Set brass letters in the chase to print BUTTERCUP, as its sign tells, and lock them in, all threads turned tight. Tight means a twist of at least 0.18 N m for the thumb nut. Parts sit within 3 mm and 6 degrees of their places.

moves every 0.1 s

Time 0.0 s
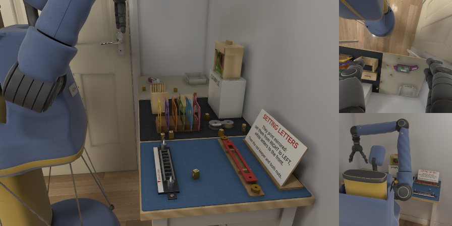C525 R436532578500600500478500598152t500408677i515590678m485590678e458440467

R499499500
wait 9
R498500501
Re503499502
R499500500e506496502
R499500500e509494502
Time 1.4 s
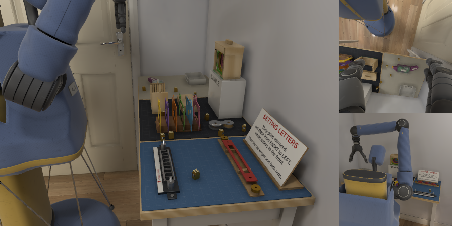C525 R436532579500600500478500598152t500408677i515590678m485590678e458439467

Re511493503
Re512492504
Re512490505
Re513489505
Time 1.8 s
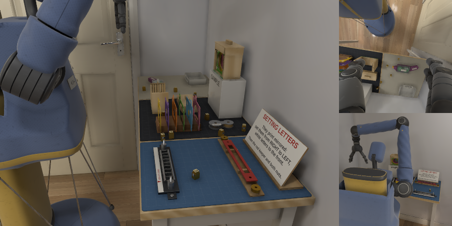C525 R436532579500600500478500598152t500408677i515590678m485590678e463435469

Re513489506
Re513490506
Re512489505
Re511490505
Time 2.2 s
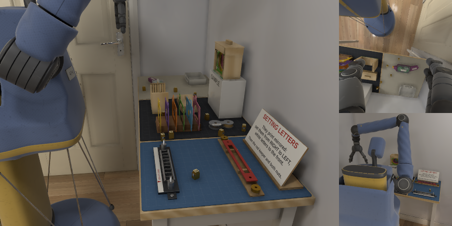C525 R436532579500600500478500598152t500408677i515590678m485590678e467430471

Re510491505
R499499500e509493504
R499498500e507494503
Re505496502
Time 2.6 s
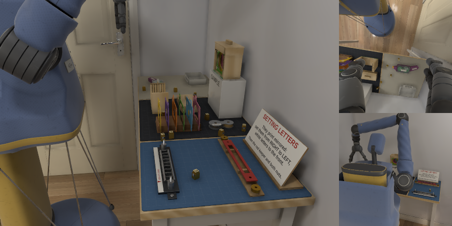C525 R436532579500600500478500598152t500408677i515590678m485590678e471427473

hold
hold
hold
hold
hold
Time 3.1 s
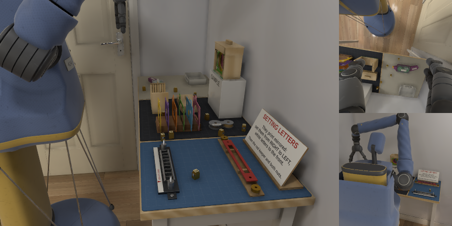C525 R436532579500600500478500598152t500408677i515590678m485590678e471426474

hold
B496503496
B487510488
B477519479
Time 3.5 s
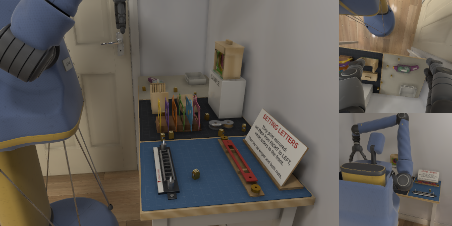C525 R435532578499600500480500598152t500408677i515590678m485590678e468426473

B468527470
B460534462
B455538458
B453540456
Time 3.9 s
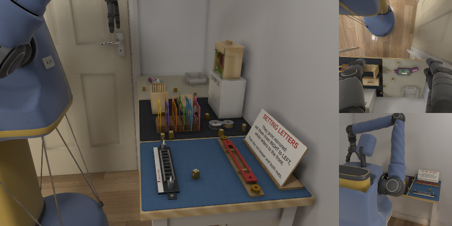C525 R424532581500600500491500600152t500408677i515590678m485590678e448426473

B453540455
B455538456
B459535461
B465529468
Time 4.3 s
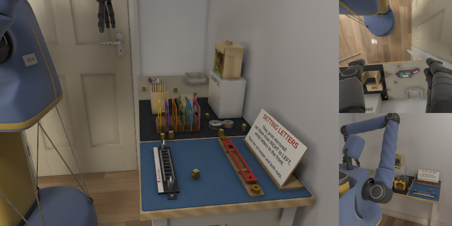C525 R414532584500600500504500600152t500408677i515590678m485590678e424426473

B474521476
B485512486
hold
hold
